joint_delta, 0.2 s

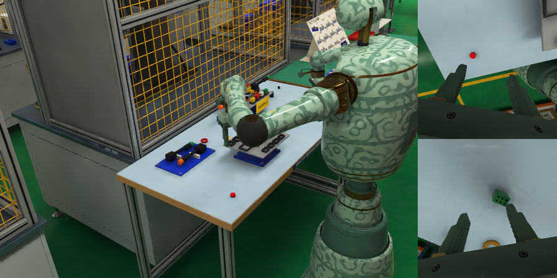R joints 61 74 -76 94 104 -85 0, 413 -468 60, 0 0 -100, 70 -72 0, 56. L joints 82 74 -76 125 126 -115 60, 369 330 211, 1 1 -100, -48 -88 -1, 62. Torso joints 389. Base. Camera -429 1456 990, 55 -68 -49, -80 -60 -7

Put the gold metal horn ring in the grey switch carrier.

R484504511419514525402500 L500500500500500500500499 B500500500
